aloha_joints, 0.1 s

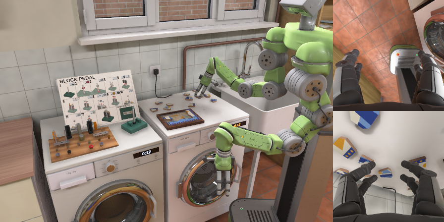R joints 51 -14 76 53 150 117 21, 431 -555 912, 34 -15 -93, 32 95 -3, 57, tips 19 -37 147, 18 37 147, -18 37 146, -18 -36 147. L joints 11 -36 62 85 57 -144 136, 381 257 811, 0 0 -100, 0 -100 0, 126, tips 18 74 147, 18 -74 147, -18 -74 147, -18 74 147. Torso joints 673. Base. Camera 568 1179 1603, 5 -90 -43, -100 -5 -1
[0.197, -0.625, 1.078, 1.484, 0.997, -2.516, 2.370, 1.00, 0.018, 0.074, 0.147, 0.018, -0.074, 0.147, -0.018, -0.074, 0.147, -0.018, 0.074, 0.147, 0.882, -0.252, 1.331, 0.933, 2.625, 2.049, 0.371, 0.45, 0.019, -0.037, 0.147, 0.018, 0.037, 0.147, -0.018, 0.037, 0.146, -0.018, -0.036, 0.147, 0.673, 0.000, 0.000, 0.000]

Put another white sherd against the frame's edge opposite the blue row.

[0.196, -0.627, 1.078, 1.486, 0.996, -2.516, 2.371, 1.00, 0.018, 0.074, 0.147, 0.018, -0.074, 0.147, -0.018, -0.074, 0.147, -0.018, 0.074, 0.147, 1.071, -0.031, 1.237, 0.715, 2.764, 2.075, -0.058, 0.46, 0.019, -0.037, 0.147, 0.018, 0.037, 0.147, -0.018, 0.037, 0.146, -0.018, -0.037, 0.147, 0.673, 0.000, 0.000, 0.000]
